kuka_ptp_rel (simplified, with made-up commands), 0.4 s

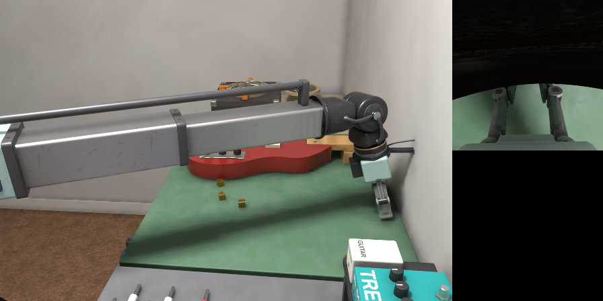R joints 65 89 236 237 -7 -74 28, 445 -907 21, -1 -28 -96, -100 2 0, 33. Torso joints 621. Base. Camera -322 -708 526, 88 16 -44, 16 -99 -5

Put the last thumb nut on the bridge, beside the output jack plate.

GRIP(0.0)
